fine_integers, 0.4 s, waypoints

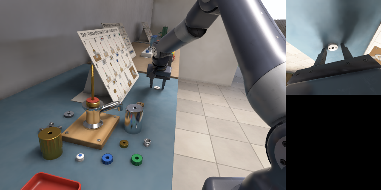R 195 -642 877, -10 -41 -91, 97 -22 0, 48. Camera 353 172 1194, -10 -90 -42, -99 6 11
19540,-64188,87670,22145,17656,-4897,4824

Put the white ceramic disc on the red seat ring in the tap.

19534,-64148,87649,22149,17655,-4895,0
